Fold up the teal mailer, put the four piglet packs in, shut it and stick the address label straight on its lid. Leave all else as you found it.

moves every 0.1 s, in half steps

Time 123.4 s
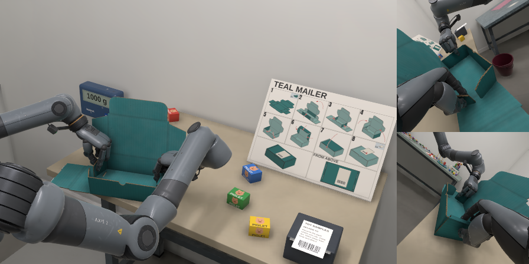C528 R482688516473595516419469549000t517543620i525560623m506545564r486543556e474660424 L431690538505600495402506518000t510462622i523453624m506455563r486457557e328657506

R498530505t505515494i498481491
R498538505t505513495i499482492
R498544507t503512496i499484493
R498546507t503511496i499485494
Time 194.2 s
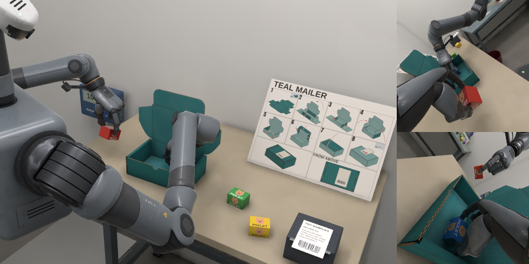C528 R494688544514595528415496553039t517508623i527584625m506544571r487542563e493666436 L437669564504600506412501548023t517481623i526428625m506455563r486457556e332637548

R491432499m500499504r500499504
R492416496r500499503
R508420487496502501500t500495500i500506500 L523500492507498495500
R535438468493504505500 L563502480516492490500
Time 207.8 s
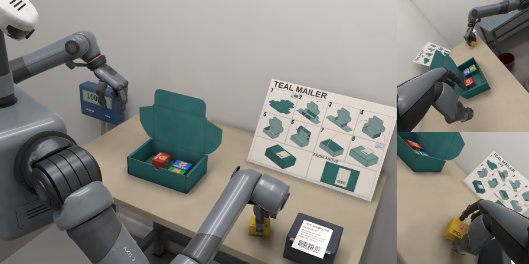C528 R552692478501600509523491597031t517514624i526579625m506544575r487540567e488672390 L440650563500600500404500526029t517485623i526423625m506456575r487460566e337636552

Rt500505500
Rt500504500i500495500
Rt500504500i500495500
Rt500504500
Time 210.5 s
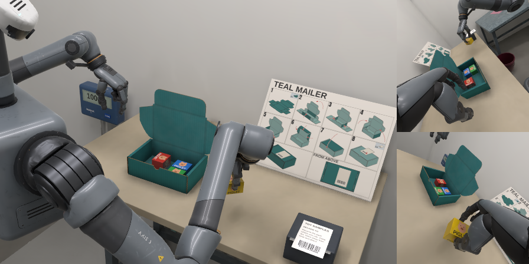C528 R530668496498600508485492599022t516520623i526572625m506545564r486542557e499666400 L440650563500600500404500526029t517485623i526423625m506456575r487460566e337636552

R421504563501464502500e505500545
R419506565500464500500
R417504566500466500500
R417504566501466502500
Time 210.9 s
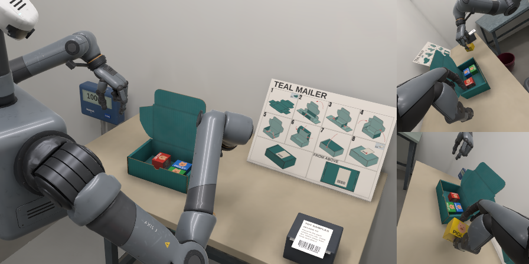C528 R512669510496600507459492591022t517520624i526572625m506545564r486543556e500665411 L440650563500600500404500526029t517485623i526423625m506456575r487460566e337635552

R419504565501466502500
R421504563501466502500
R421504563500464500500
R421504565500464500500
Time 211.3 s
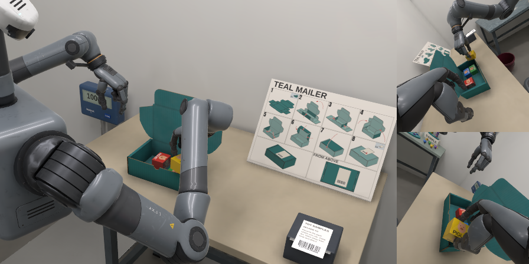C528 R496670522494600506439492579022t517520624i526572625m506545564r486543556e501663424 L440650563500600500404500526029t517485623i526423625m506456575r487460566e337635552

R419504565501466502500
R419506563501466502500
R427516558502468499500
R437530550502474499500
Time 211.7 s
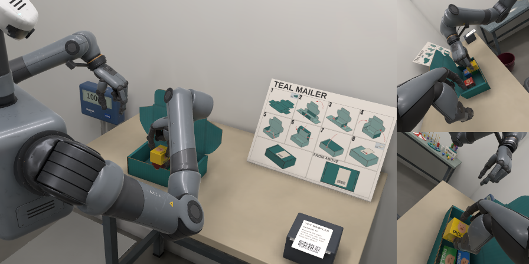C528 R477672537493600504419492558022t517520624i526572625m506545564r486543556e498660440 L440650563500600500404500526029t517485623i526423625m506456575r487460566e337635552

R460546531501484502500
R483558512501492502500
R497564503
R503562501502500499500
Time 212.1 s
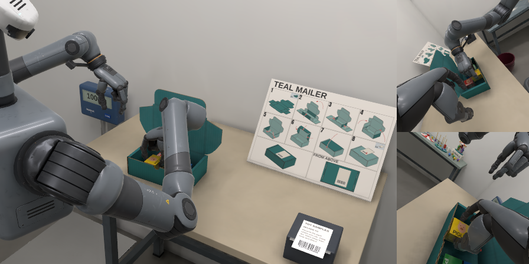C528 R473685541492600503416491553022t517520624i526572625m506545564r486543556e494661443 L440650563500600500404500526029t517485623i526423625m506456575r487460566e337636552

R505548507
R507532512
R505514509
hold
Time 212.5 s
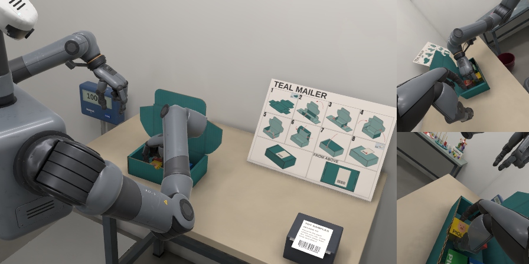C528 R473690542492600504416491553022t517520624i526572625m506545564r486543556e493662444 L440650563500600500404500526029t517485623i526423625m506456575r487460566e337635552

hold
R503506501
R501500502
hold
hold
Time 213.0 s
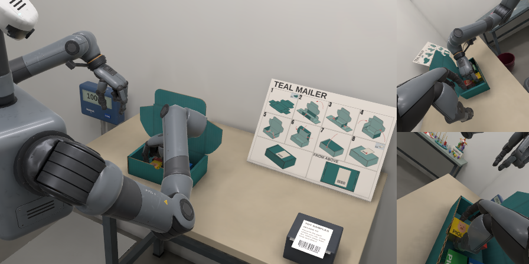C528 R474690543492600504416491553022t517520624i526572625m506545564r486543556e493662444 L440650563500600500404500526029t517485623i526423625m506456575r487460566e337636552

hold
Rt500510498
Rt500507499i499493499
Rt500502500i500498500
Rt501499500i500501500
Rt501498500i500501500
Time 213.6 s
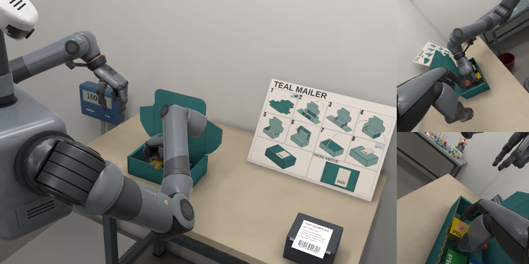C528 R474690543492600504416491553024t517518624i526573625m506545564r486543556e493662444 L440650563500600500404500526029t517485623i526423625m506456575r487460566e337636552

Rt501498500i500502500
Rt500498500i500502500
Rt500497500i500503500
Rm500499503r500499503
Rt500499500m500500506r500498506
Ri500501500m500500506r500497506
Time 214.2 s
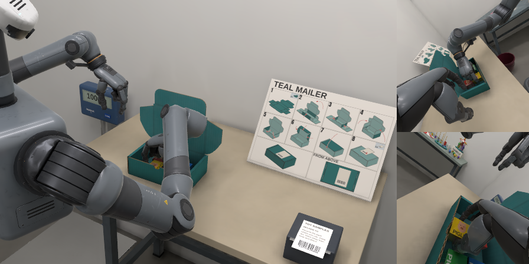C528 R474690543492600504416491553029t517515624i526577625m506544565r487542558e493662444 L440650563500600500404500526029t517485623i526423625m506456575r487460566e337636552

R499492498m500500506r500498506
R499468496m500499505r500499505
R501442496
R500418494500502500500m500500502
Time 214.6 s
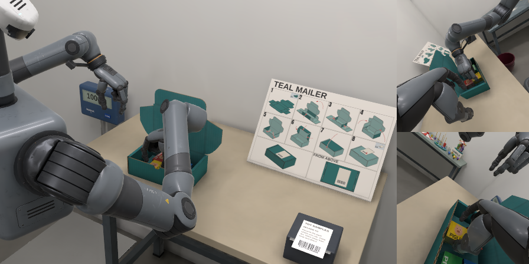C528 R474684542492600504416491553029t517515624i526577625m506544574r487540566e494661444 L440650563500600500404500526029t517485623i526423625m506456575r487460566e337636552

R507408485499508503500
R526418467498522505500m500500501r500500501
R548436451496534508500
R563452439497542510500
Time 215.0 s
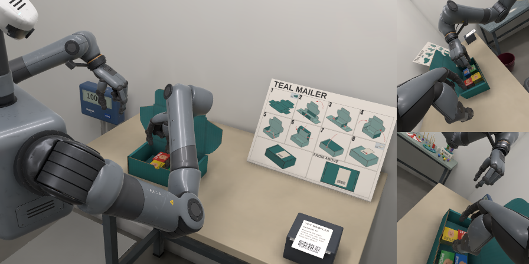C528 R478668537491599504423490563029t517515624i526577625m506544575r487540567e499659439 L440650563500600500404500526029t517485623i526423625m506456575r487460566e337636552

R570462434498548511500
R570466434496550512500
R568466435496550512500
R568466435496548512500e501512442
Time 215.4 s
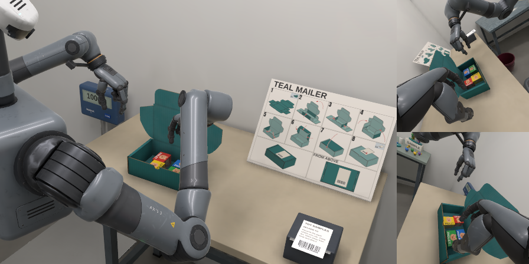C528 R495658521483598507456486589029t517515624i526577625m506544575r487540567e501663423 L440650563500600500404500526029t517485623i526423625m506456575r487460566e337636552

R561470444495542510500e499510456
R535482468498524505500
hold
hold
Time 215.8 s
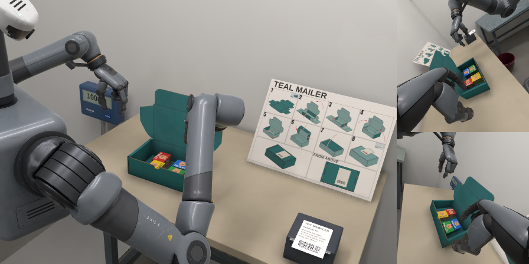C528 R503654513480597510476485596029t517515624i526577625m506544575r487540567e501664417 L440650563500600500404500526029t517485623i526423625m506456575r487460566e338636552

hold
hold
hold
B494500506
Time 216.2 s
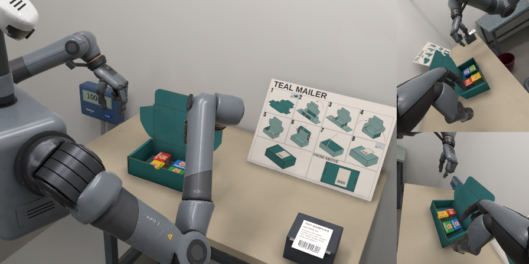C528 R503654513480598509475486596029t517515624i526577625m506544575r487540567e501664417 L440650563500600500404500526029t517485623i526423625m506456575r487460566e337636552

B480500520
L495498498 B465499538
R487492494 B454498551
L485494493 B449497555
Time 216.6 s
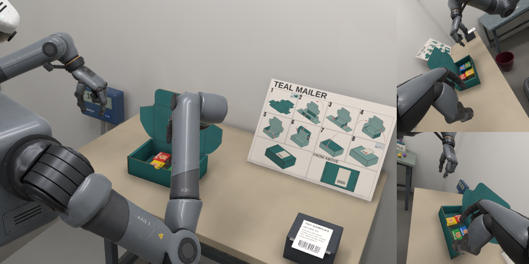C528 R491655514478597507468486594029t517515624i526577625m506544575r487540567e493664418 L424650559499600500402499519029t517485623i526423625m506456575r487460566e318636537

L495498498 B452498550
B463498537
B480499519
R510508505 L511504507
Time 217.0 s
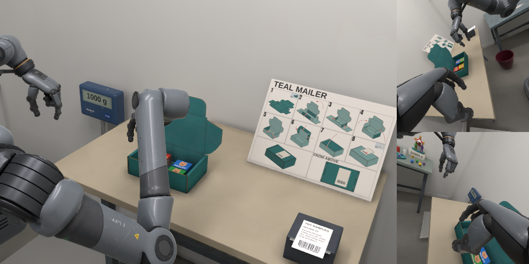C528 R464653512479598505455486588029t517515624i526577625m506544575r487540567e484664418 L392649547500600501400500505029t517485623i526423625m506456575r487460566e295636514

hold
R506504504
L499498498
hold
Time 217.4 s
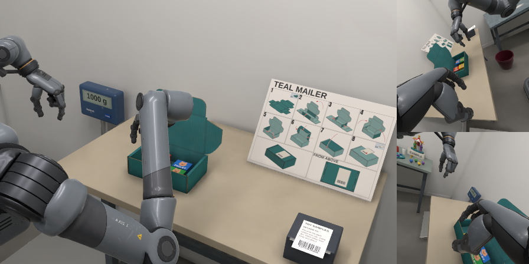C528 R466655512478597504456486588029t517515624i526577625m506544575r487540567e484664418 L394650548500600500400500506029t517485623i526423625m506456575r487460566e296636516

hold
hold
hold
hold
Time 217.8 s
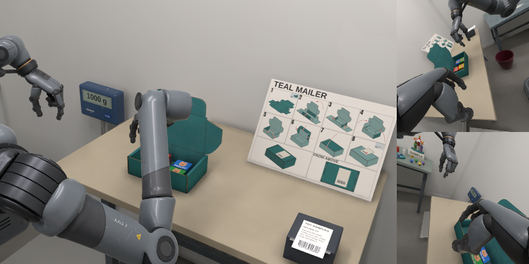C528 R466654512478598505455486588029t517515624i526577625m506544575r487540567e484664418 L394650548500600500400500505029t517485623i526423625m506456575r487460566e296636515

hold
Re510492492
Re529476481
Re543462472
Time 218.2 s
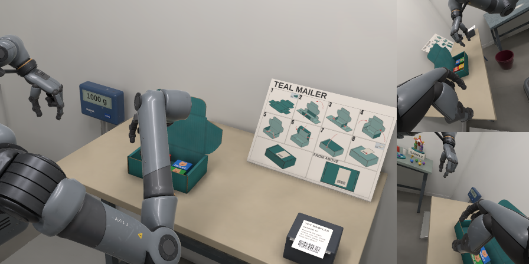C528 R465654512478598504455486588029t517515624i526577625m506544575r487540567e487662416 L394650547500600500400500505029t517485623i526423625m506456575r487460566e296636515

Re542456470
Re540452471
Re534456475
R502500499
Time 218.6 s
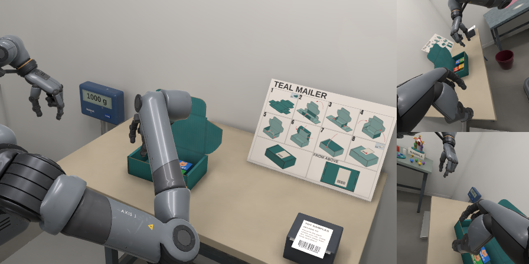C528 R465654512479598504455486588029t517515624i526577625m506544575r487540567e496652410 L394650547500600500400500505029t517485623i526423625m506456575r487460566e296636515

hold
hold
hold
Rt500499500i500502500m500500501
Rt499493501i501510501m500502513r500499506
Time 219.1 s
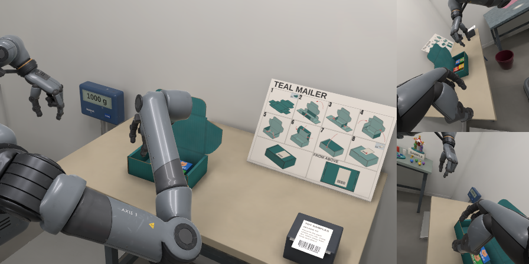C528 R466654512478598504455486588030t517514624i526579625m506543576r487540567e496651409 L394650547500600500400500505029t517485623i526423625m506456575r487460566e296636515

Rt499483500i501516501m500516535r500504528
Rt500477499i502523499m500547546r498532550
Rt501480497m500558534r496559546
Ri501511497m500546513r495556524
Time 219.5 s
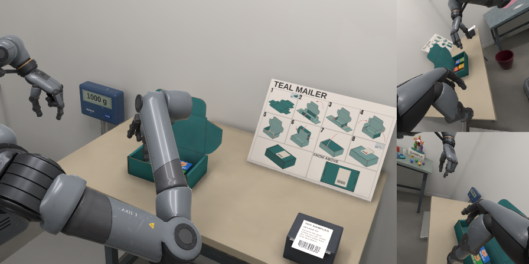C528 R466654512478598504455486588091t517491623i529603624m506593625r484581622e496651409 L394650547500600500400500505029t517485623i526423625m506456575r487460566e296636515

Rm500521500r497537503
Rm500508499r498517498
hold
hold
Lt500502500i500497500m500500501
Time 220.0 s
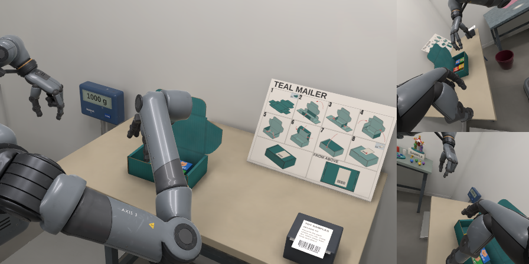C528 R466654512478598504455486588096t517488621i529602625m506607625r482607621e496651410 L394650547500600500400500505029t517485623i526423625m506456575r487460566e296636515

Lt500508501i501489501m500498515r500501508
Lt500518501i502481501m500483537r500498529
Lt500523499i502480499m500452545r498470551
Lt500519497i502483497m500442531r496442545
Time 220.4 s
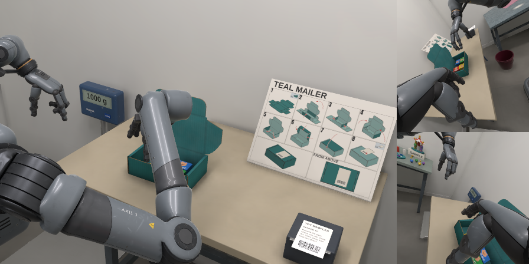C528 R466654512478598504455486588096t517488621i529602625m506607625r482607621e496651410 L394650547500600500400500505075t517506624i528402625m506426620r487447610e296636515

Lm500461512r495443524
Lm500480501r497466504
Lm500491500r498483498
Lr499490498
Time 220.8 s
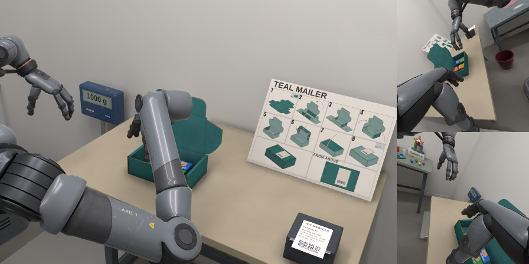C528 R466654512478598504455486588096t517488621i529602625m506607625r482607621e496651410 L394650547500600500400500505096t517512622i529394623m506394625r482397622e296636515

hold
Lr500498499
hold
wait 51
R510488516504510501500t500512502i500497500m500495500r500495500 L525506499495486498500t500489502i499508501m500504500r500505500
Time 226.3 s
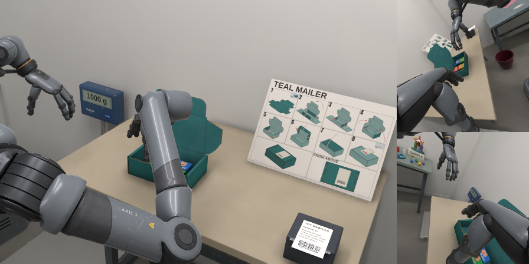C528 R466654512478598504455486588096t517488621i529603624m506607625r482607621e496651409 L394650547500600500400500505096t517512622i529394623m506393625r482393621e296636515

R520476531509518501500t500518502i499491500m500490500r501490500 L552512498489472498500t500483502i499514501m500510500r501511500
R524472538510522503500t499518502i499490500m500488500r501489500 L563514497488466496500t500483502i499514501m500511500r501512500
R526472537510522503500t499514500i499492499m500488500r501489500 L563514498488464496500t500487500i499512500m500511500r501512500
R524470536509522501500t500512500i499492499m500488500r501489500 L561514497487466494500t500488500i499512500m500511500r501512500
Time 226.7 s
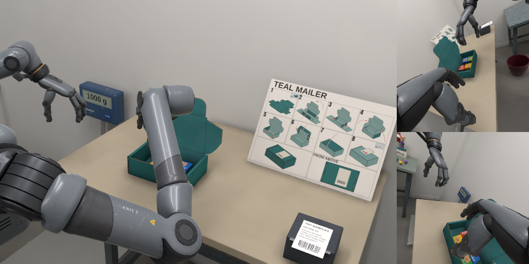C528 R470649520478597514469480593069t517507624i528592625m506594625r483595621e496651412 L406653547503600491402501482070t517494624i527411625m506405625r483407621e302637519

R522472537509522501500t500511500i499490500m500488500r501489500 L560514495487466494500t500487500i499511500m500511500r501512500
R522472537510522503500t500511500i499489500m500488500r501489500 L560514495487466494500t500487500i499512500m500512500r501512500
R524472536511522502500t500503500i499488500m500488500r501489500 L561514497488466496500i499511500m500512500r501512500
R524474536511522500500t500502500i499490500m500490500r501488500 L561514497488466496500t500498500i500505500m500512500r501510500
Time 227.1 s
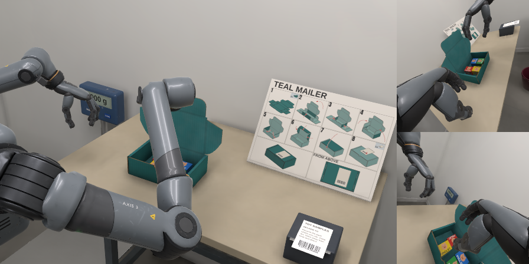C528 R475643527479595522484474595045t517519624i527581625m506581625r484582621e496650416 L418655546509598483408502461044t517481624i526424625m506418625r484420621e310641523

R522472537509522501500t500501500i500495500m500495500r500495500 L560514495488466496500t500498500i500503500m500506500r500505500
R522472537509522501500t500502500i500497500m500497500r500496500 L560514495487466494500m500505500r500503500
R521472535511522502500t500499500m500499500 L560514495487466494500t501494499i500505499m500502499
R523472534511522502500t500506499i500495499m500497499 L560514495488466496500t500499500i500501500m500503500
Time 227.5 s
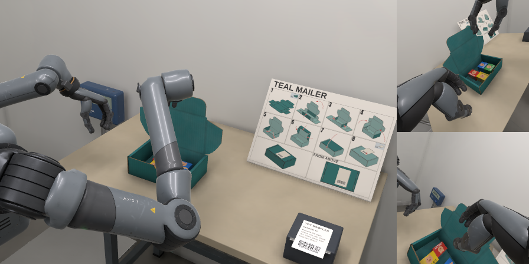C528 R480636537483593534502466594037t517520624i526573625m506573625r485573621e495649421 L433659545519595476423499436032t517477624i526429625m506428625r485428621e321646526

R524472536509522501500t500502500i500499500m500499500 L560514495490466495500
R524472536509522501500t500505500i500497500m500499500 L558514496488466496500m500501500
R522474537511522500500t500499500i500502500m500501500 L558516496487466494500
R522474537511522500500 L558516496490466495500
